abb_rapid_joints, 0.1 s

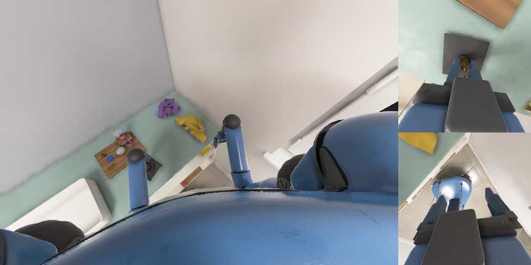R joints 5 -4 119 0 -115 -5, 392 -241 157, 0 0 -100, 0 -100 0, 94. L joints 0 -9 107 -7 -91 45, 404 242 66, 13 12 -98, 71 -70 0, 25. Torso joints 800. Base. Camera 94 -16 889, 48 -12 -87, -24 -97 0
T_ROB_R: MoveAbsJ [4.6,-4.2,119.3,0.0,-115.1,-4.6], vmax, fine, tool0;
T_ROB_R: g_MoveTo 94.0;
T_ROB_L: MoveAbsJ [-0.2,-9.5,107.3,-7.0,-90.6,45.2], vmax, fine, tool0;
T_ROB_L: g_MoveTo 25.1;
Set_torso [799.8];
Set_base [0.0,0.0,0.0];

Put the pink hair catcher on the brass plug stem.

T_ROB_R: MoveAbsJ [4.6,-4.2,119.2,0.0,-115.1,-4.6], vmax, fine, tool0;
T_ROB_L: MoveAbsJ [0.8,-7.2,110.7,-7.4,-96.1,43.4], vmax, fine, tool0;
T_ROB_L: g_MoveTo 28.1;
Set_base [-0.1,0.0,0.0];
